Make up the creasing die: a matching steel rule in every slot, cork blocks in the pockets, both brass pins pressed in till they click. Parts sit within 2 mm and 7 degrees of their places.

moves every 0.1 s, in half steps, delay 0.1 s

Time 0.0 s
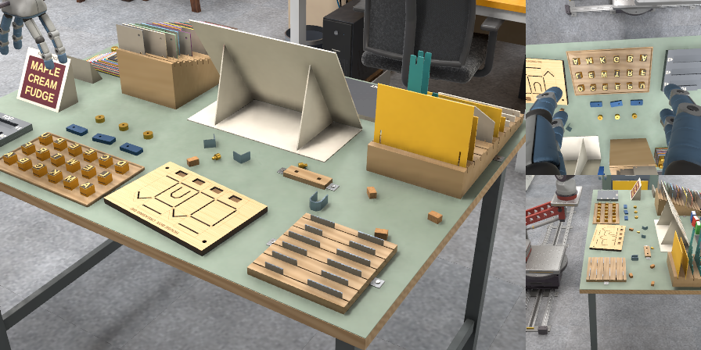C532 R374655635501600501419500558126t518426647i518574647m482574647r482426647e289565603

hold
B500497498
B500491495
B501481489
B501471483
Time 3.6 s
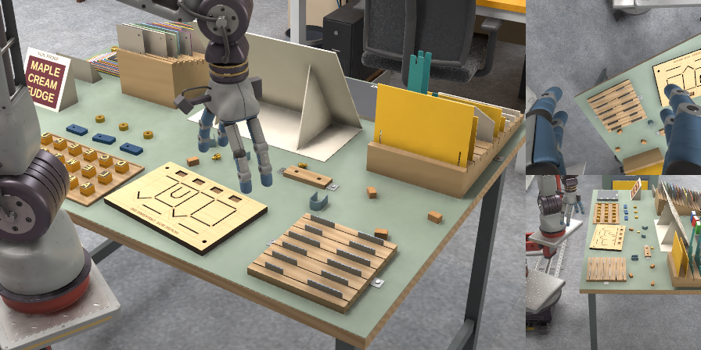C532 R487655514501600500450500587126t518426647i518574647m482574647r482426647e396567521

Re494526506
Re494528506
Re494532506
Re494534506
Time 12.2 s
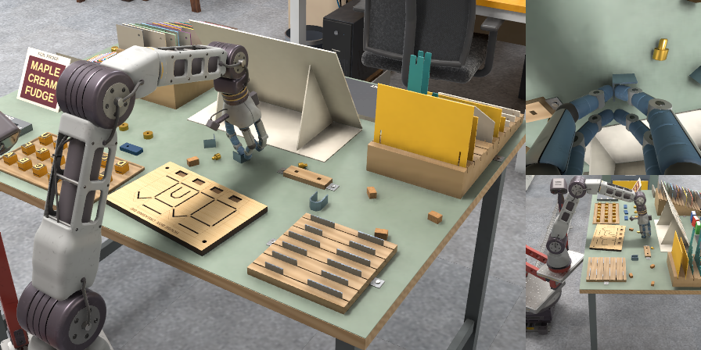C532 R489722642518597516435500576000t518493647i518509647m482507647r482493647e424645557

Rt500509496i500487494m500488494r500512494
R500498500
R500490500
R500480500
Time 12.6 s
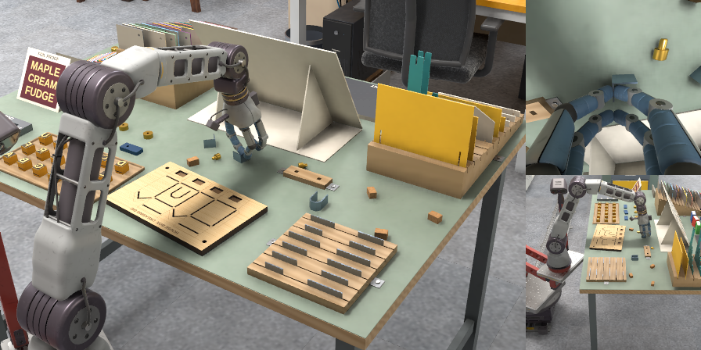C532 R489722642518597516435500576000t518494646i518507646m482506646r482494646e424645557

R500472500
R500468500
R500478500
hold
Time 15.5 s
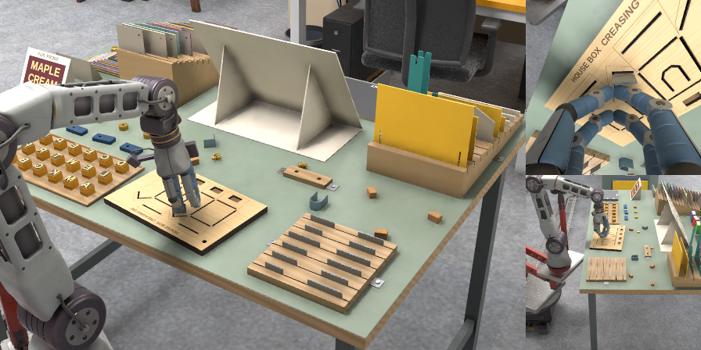C532 R457718579519598502494500600000t518494646i518507646m482506646r482494646e386639506

R500510500
R500510500
R500512500
hold
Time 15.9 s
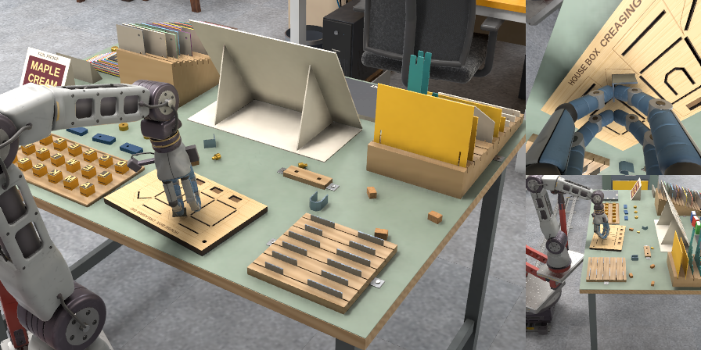C532 R457720579519598502494500600000t518494646i518507646m482506646r482494646e386639507

R500504500
hold
hold
Ri500489495m500490495r500510495
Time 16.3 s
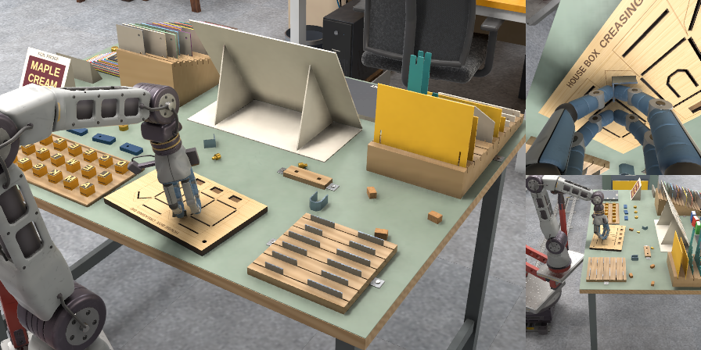C532 R457721579519598502494500600000t518494646i518507646m482506646r482494646e387639507

R500502500t500503498i500495498m500496498r500504498
Rt500499500i500501500m500501500r500499500
R500500500
R500494500t500499500i500501500m500501500r500499500
R500488500i500501500
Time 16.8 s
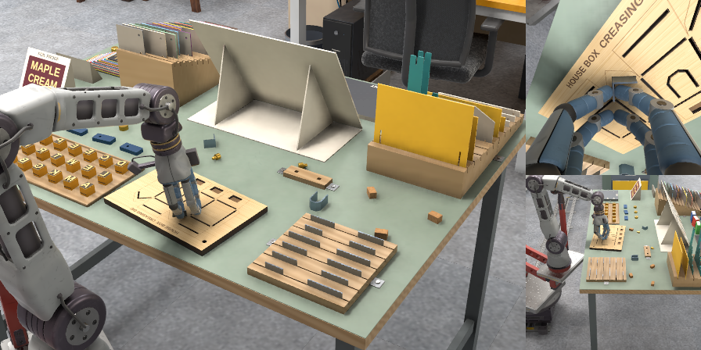C532 R457721579519598502494500600001t518492646i518509646m482507646r482493646e387639507

R500480500t500498500i500502500m500502500r500498500
R501474503t500497500i500503500m500503500r500497500
R502476517t500496500m500504500r500496500
R506484540498498499500
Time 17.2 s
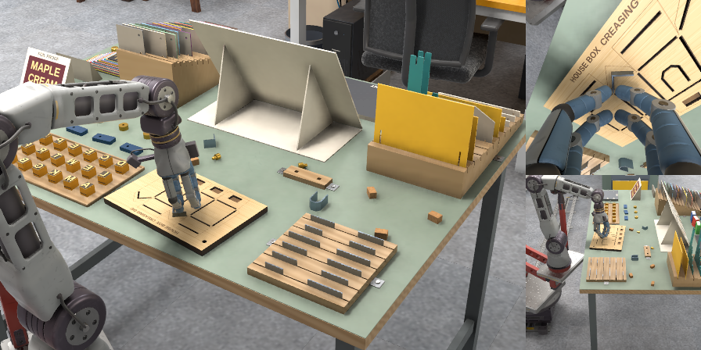C532 R457717579519598502494499600005t518490646i518511646m482509646r482491646e386639506

R511492576499496497500t500498500m500503500r500497500
R515496611499494497500i500501500
R518500630501494498500m500501501r500499501
R518502635501494498500m500501501
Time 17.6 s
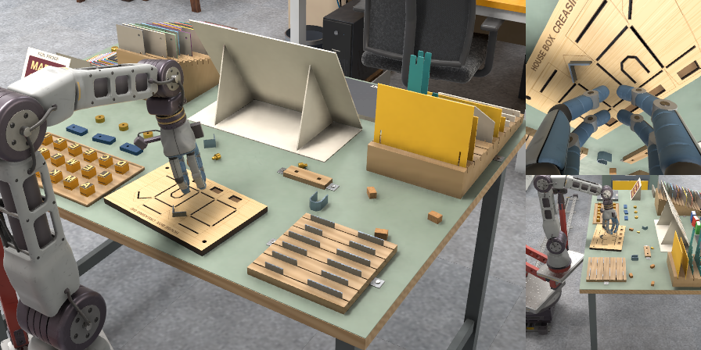C532 R459715594520598501491501600009t518488646i518512646m482512646r482488646e395637516

R518502635502494496500
R519502636502492496500
R519500636502492496500
R519500633502494496500
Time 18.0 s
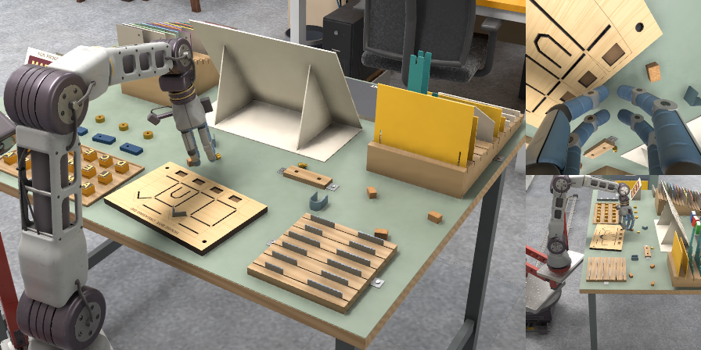C532 R463715627522598502486501599010t518488646i518513646m482513647r482487647e408638539

R518500630502494496500
R517502623
R512508591503496499500
R507512554503496499500
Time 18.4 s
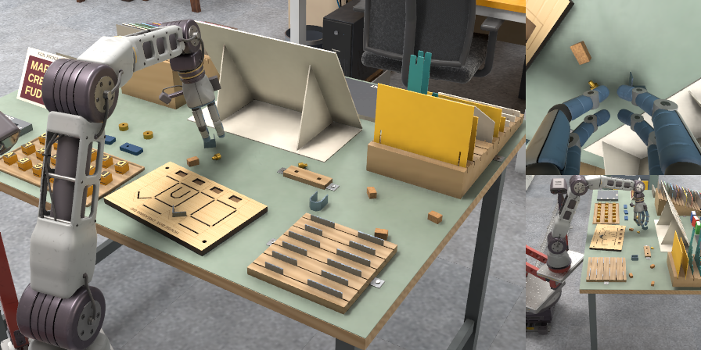C532 R467715654523597503482501598010t518488646i518513646m482513647r482487647e416645562

R504508525
hold
hold
hold
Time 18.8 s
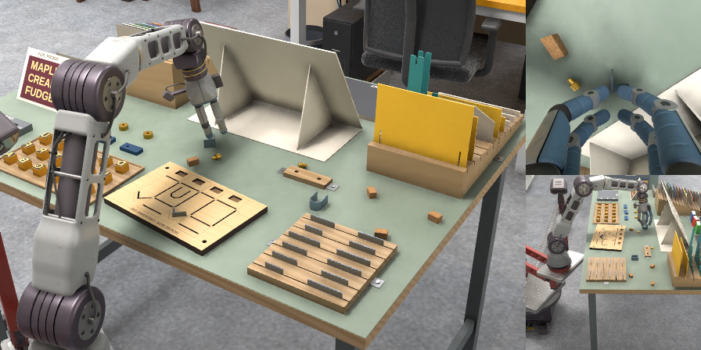C532 R467717659524597505481500598010t518488646i518513646m482513647r482487647e418648569

R499508497500504500500
R499516497501508498500
R499520497
R501520498500502500500
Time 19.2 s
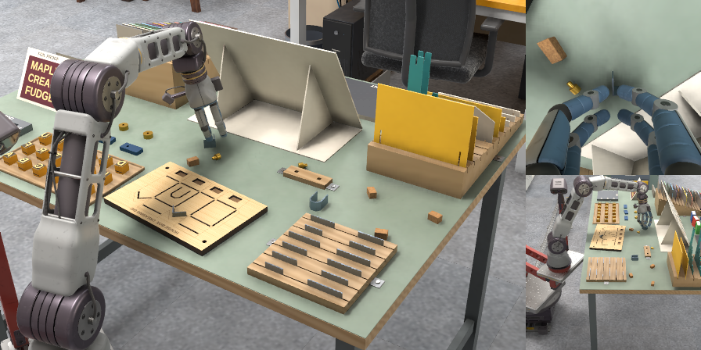C532 R467719658524597504484500599010t518488646i518513646m482513647r482487647e418648568

R500518500
R500512500t500501500i500499500m500498500r500502500
R500504500t500504500i500495500m500495500r500505500
Rm500495500r500506500
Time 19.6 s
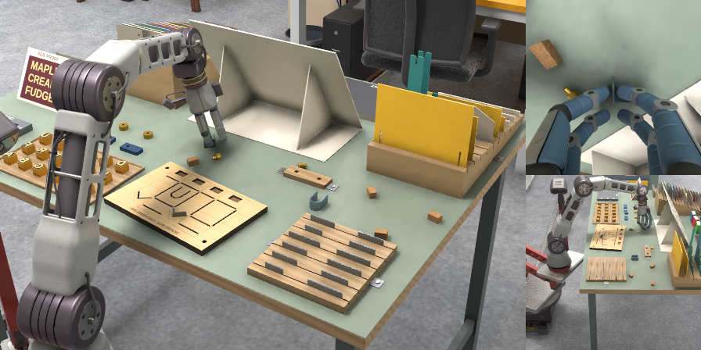C532 R467722658524597504485500599009t518488646i518513646m482513647r482488647e418648569

Rt500504500i500495500m500494500r500506500
Rt500504500i500495500m500494500r500505500
Rt500504500i500495500
Rt500502499i500497498m500496498r500504498
Rt500505497i500492495m500492495r500509495
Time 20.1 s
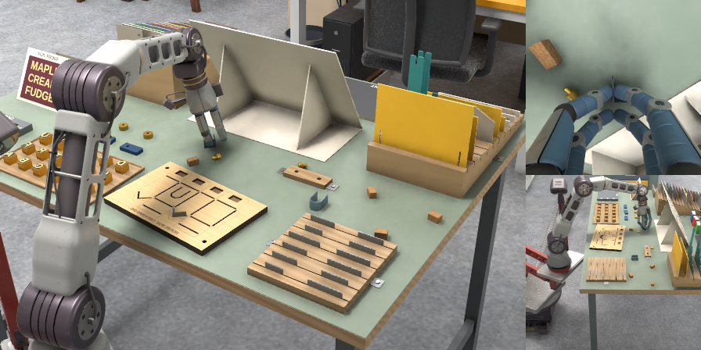C532 R467722658524597504485500599000t518492647i518508647m482507648r482493648e418648569

Rt500508496i500487493m500487493r500514493
Rt500508496m500487493r500514493
Rm500487494
R500490500
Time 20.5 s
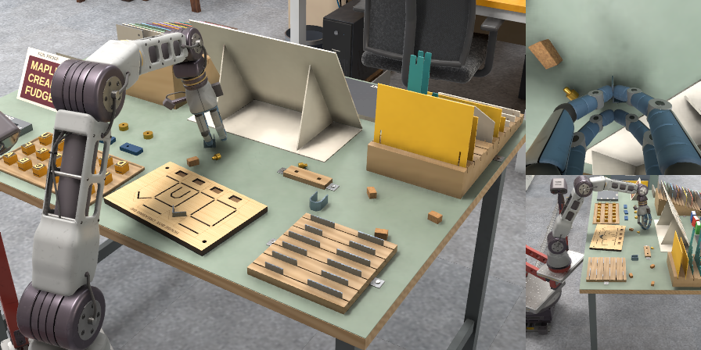C532 R467722658524597504485500599000t518493646i518507646m482506646r482495646e418648569

R500480500
R500470500
R500468500
R500478500
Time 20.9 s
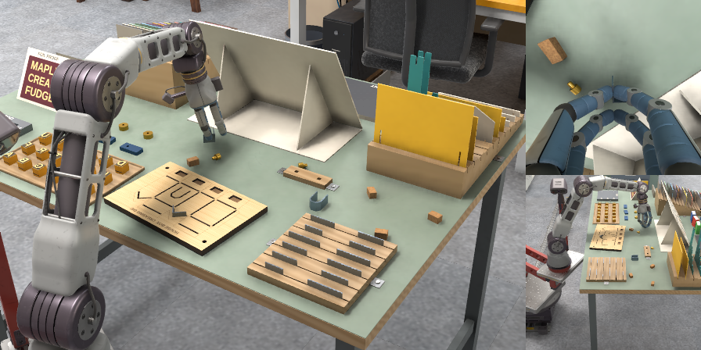C532 R467718658524597504485500599000t518493646i518507646m482506646r482495646e418648568

hold
hold
R492486486501510503500
R481472469501524503500
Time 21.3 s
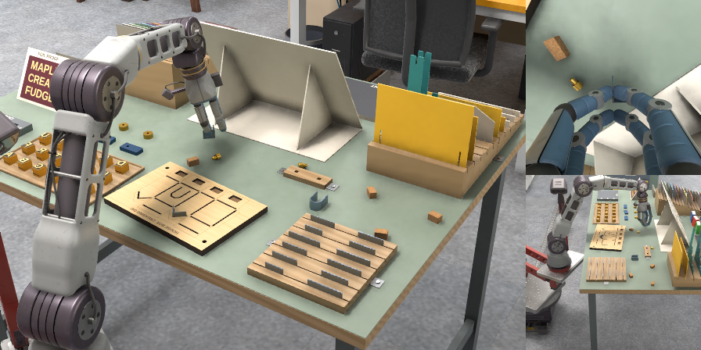C532 R467716658524597504485500599000t518493646i518507646m482506646r482495646e418648568

R461476442502546505500
R445494418502566508500
R437498402501578510500
R435498398500580509500
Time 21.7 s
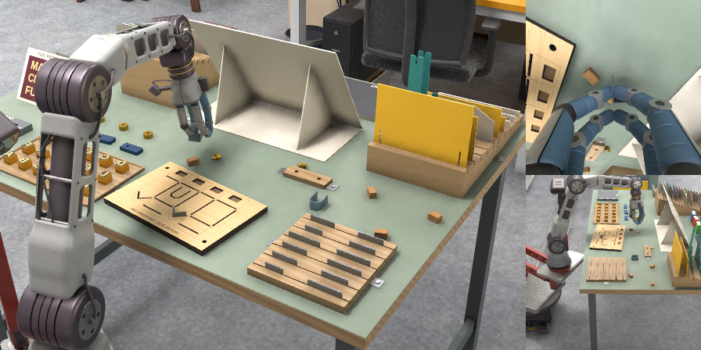C532 R458712643519598497523498597000t518493646i518507646m482506646r482495646e414644559

R433500397497582505500
R433500397495582502500
R435500398493582501500
R432498399492582498500
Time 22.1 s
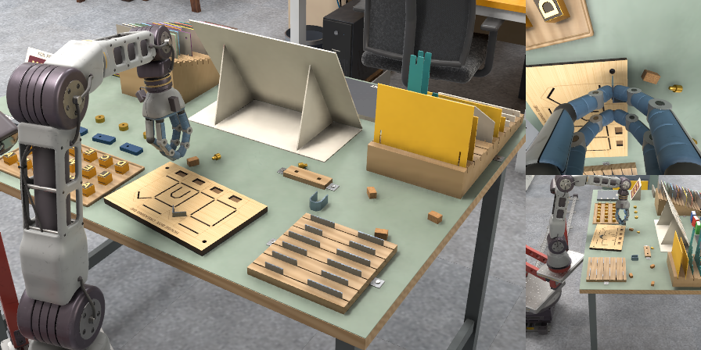C532 R444712621511598486574501567000t518493646i518507646m482506646r482495646e407639543

R434498400490580497500
R439500407489574494500
R455512432491556495500
R473520458493534496500
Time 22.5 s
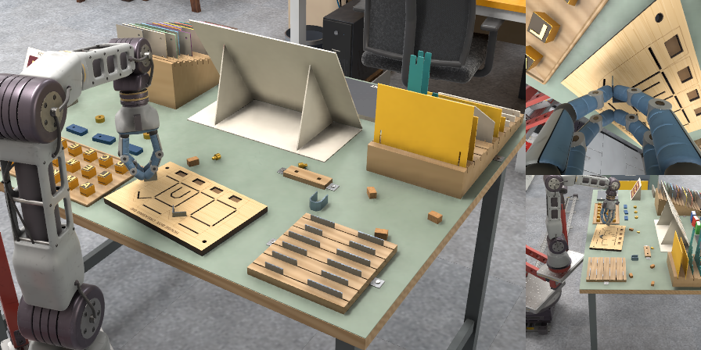C532 R430712600504597476599500517000t518493646i518507646m482506646r482495646e401637528

R488516480496516500500
R497506494498506499500
hold
hold
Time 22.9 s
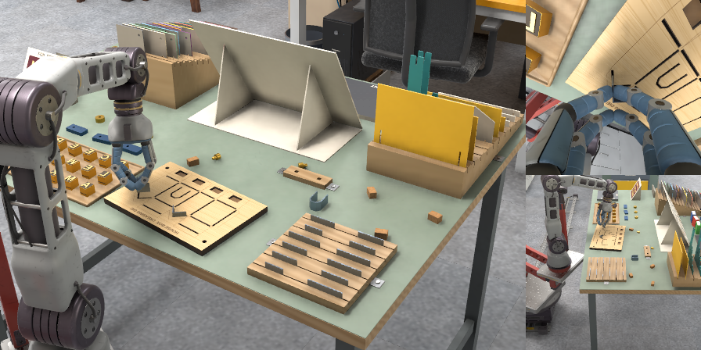C532 R428715596502596474600499506000t518493646i518507646m482506646r482495646e400636524

R499500502499500502500
hold
R500502500
R501506498
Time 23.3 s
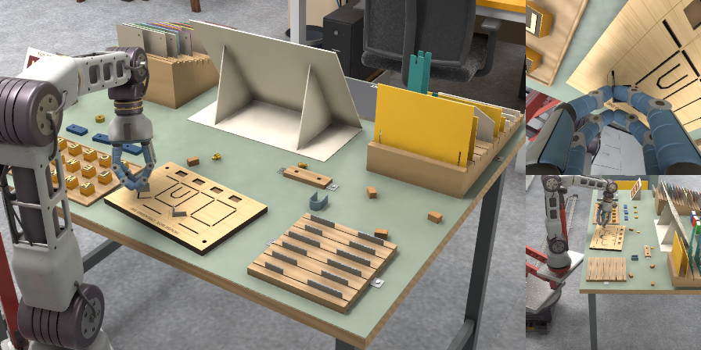C532 R428715596501596473600500506000t518493646i518507646m482506646r482495646e400636525

R500510500
R500512500502498501500
R500512500
R500512500
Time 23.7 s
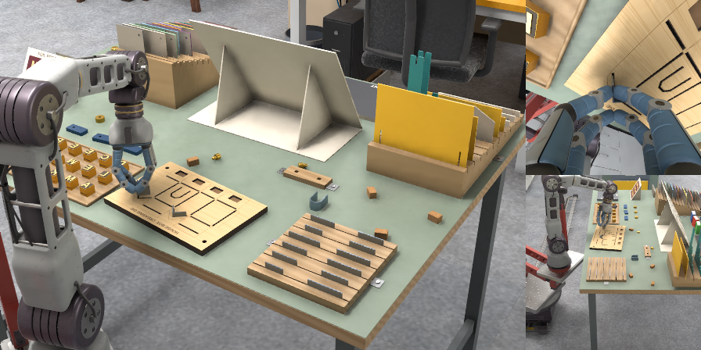C532 R428717596501596474600500507000t518493646i518507646m482506646r482495646e401636525

R500512500
R500510500
R500510500
R500510500
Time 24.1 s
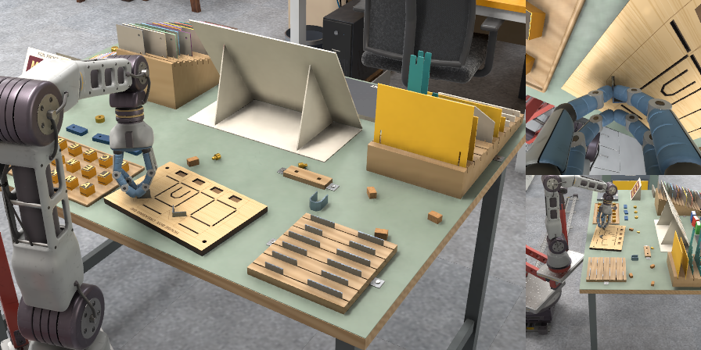C532 R428720596501597474600500507000t518493646i518507646m482506646r482495646e401637525

hold
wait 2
R500502500t500505498i500493498m500492497r500508497
Rt500501500i500499500m500499500r500501500
Rt500499500i500501500m500501500r500499500
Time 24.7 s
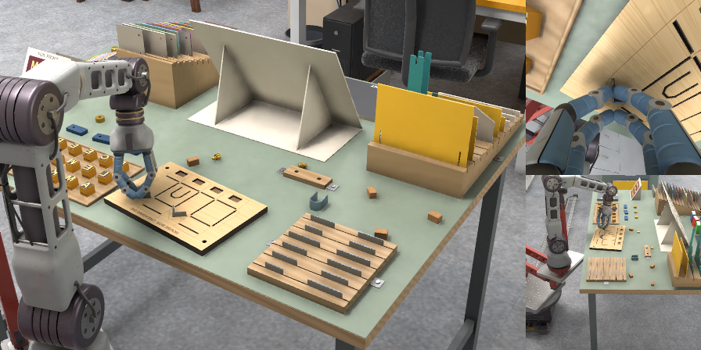C532 R428721596501597474600500507000t518493646i518507646m482506646r482495646e401637526

hold
R500496500t500499499i500501499m500501499r500499499
R500490500
R500480500t500496500i500504500m500503500r500496500
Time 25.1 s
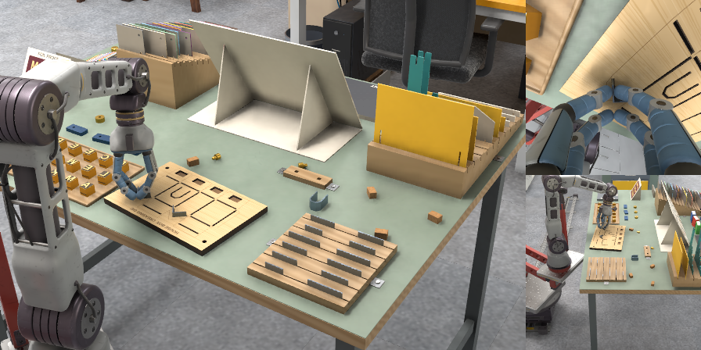C532 R428721596501597474600500507001t518492646i518509646m482508647r482493647e401637525

R503474499i500503500m500504500
R517476493501496503500m500504500r500495500
R538484484503490506500i500502500m500503500
R576492469506480510500
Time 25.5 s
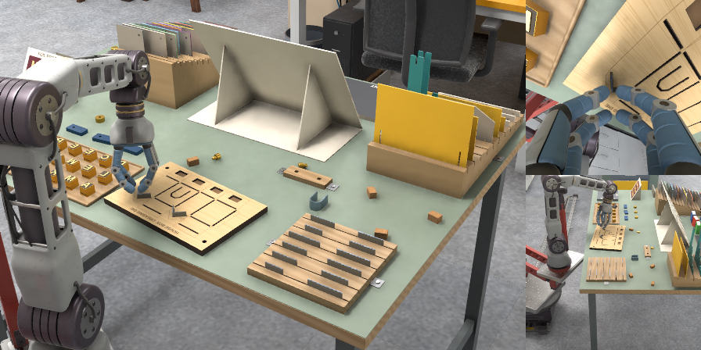C532 R429716596501597474600501508008t518488646i518512646m482511646r482489647e400636524

R611498456508472514500t500499500
R628500449513466514500
R634500446514464512500
R637500445513464509500
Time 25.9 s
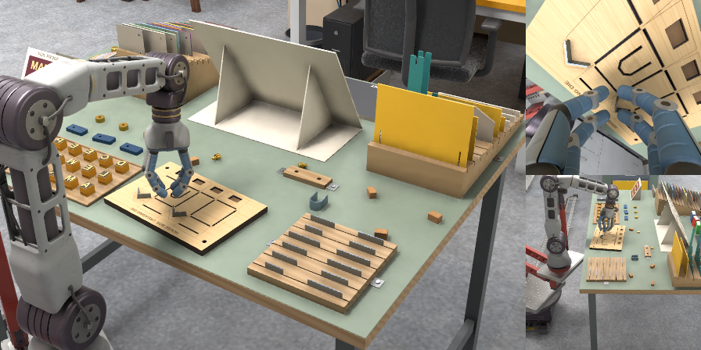C532 R450715588496598481596509527010t518487646i518513646m482513646r482487646e400636524

R637502445514462508500
R637502445514462503500
R636502447513462500500
R636500447513462498500
